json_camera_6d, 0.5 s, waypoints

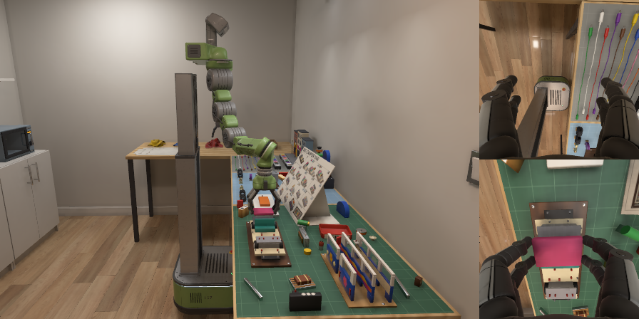R 98 204 1302, -1 97 24, 100 0 3, 75, tips 18 -49 147, 18 43 147, -18 44 147, -18 -47 147. L -133 -185 2444, 0 97 23, 100 -1 3, 126, tips 18 74 147, 18 -74 147, -18 -74 147, -18 74 147. Base. Camera 1407, 0 -97 -24
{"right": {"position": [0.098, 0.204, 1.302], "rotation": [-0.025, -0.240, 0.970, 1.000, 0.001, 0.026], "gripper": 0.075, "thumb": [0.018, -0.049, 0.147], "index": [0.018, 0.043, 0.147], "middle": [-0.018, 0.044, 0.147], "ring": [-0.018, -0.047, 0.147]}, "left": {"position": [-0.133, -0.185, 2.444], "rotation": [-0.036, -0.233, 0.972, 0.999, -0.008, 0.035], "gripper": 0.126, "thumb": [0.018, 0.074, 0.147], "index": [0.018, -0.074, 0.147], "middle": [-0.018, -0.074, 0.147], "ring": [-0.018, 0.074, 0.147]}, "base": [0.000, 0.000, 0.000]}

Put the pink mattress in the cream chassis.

{"right": {"position": [0.099, 0.219, 1.307], "rotation": [-0.019, -0.238, 0.971, 1.000, 0.002, 0.020], "gripper": 0.060, "thumb": [0.018, -0.043, 0.147], "index": [0.018, 0.029, 0.146], "middle": [-0.018, 0.028, 0.146], "ring": [-0.018, -0.027, 0.145]}, "left": {"position": [-0.133, -0.185, 2.444], "rotation": [-0.036, -0.234, 0.972, 0.999, -0.009, 0.035], "gripper": 0.126, "thumb": [0.018, 0.074, 0.147], "index": [0.018, -0.074, 0.147], "middle": [-0.018, -0.074, 0.147], "ring": [-0.018, 0.074, 0.147]}, "base": [0.000, 0.000, 0.000]}
